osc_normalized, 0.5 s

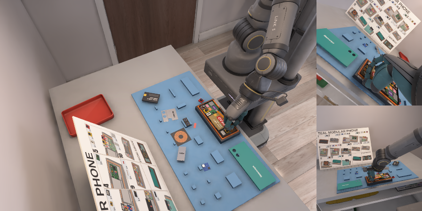R 329 274 852, 0 12 -99, 100 0 0, 0, tips 15 31 90, 18 45 92, 5 38 52. Base. Camera 684 509 1490, -23 -54 -81, -89 45 -4

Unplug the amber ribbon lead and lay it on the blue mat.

[0.000, 0.001, 0.096, 0.000, 0.000, 0.000, 1.00, 0.001, -0.005, 0.008, -0.004, 0.007, 0.007, 0.000, 0.000, 0.000, 0.000, 0.000, 0.000]
